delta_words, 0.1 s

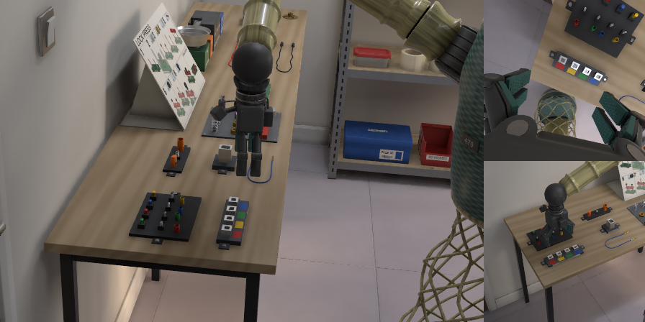R 49 778 1589, 0 100 0, -3 0 100, 112. Base. Camera 962, 2 44 90, 100 -5 0

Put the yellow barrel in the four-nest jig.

R left 36 down 19 away 29 cw 3 tipleft 1 open 1 B500500500
